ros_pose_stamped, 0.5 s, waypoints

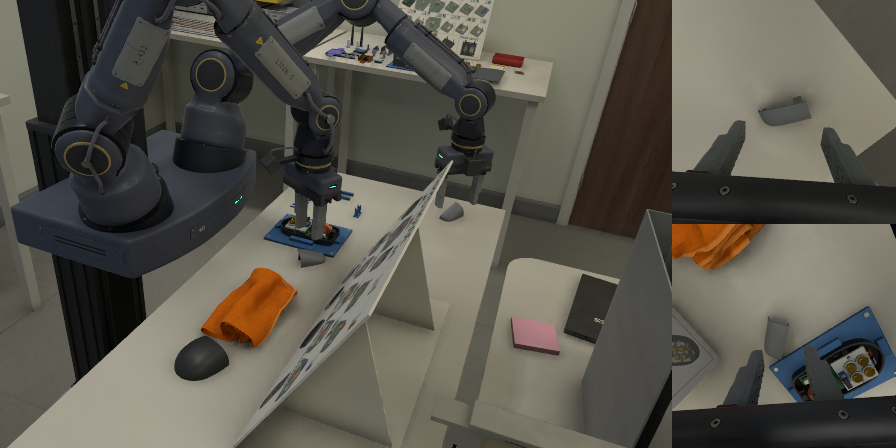R 380 -37 872, 0 0 -100, -87 49 0, 39. L 603 262 848, 1 0 -100, 77 63 0, 73. Base. Camera 725 -910 1413, -28 83 -49, 93 36 7
right_pose: {position: {x: 0.3803, y: -0.0366, z: 0.8716}, orientation: {x: 0.505, y: -0.863, z: -0.001, w: 0.001}}
right_gripper: {position: 0.0386}
left_pose: {position: {x: 0.6027, y: 0.2622, z: 0.8476}, orientation: {x: 0.428, y: 0.904, z: 0.001, w: 0.003}}
left_gripper: {position: 0.0727}
base: {forward: 0.0000, left: 0.0000, turn_left: 0.000}

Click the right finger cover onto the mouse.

right_pose: {position: {x: 0.3783, y: -0.0534, z: 0.8490}, orientation: {x: 0.376, y: -0.927, z: 0.000, w: 0.002}}
left_pose: {position: {x: 0.6027, y: 0.2623, z: 0.8476}, orientation: {x: 0.428, y: 0.904, z: 0.001, w: 0.003}}
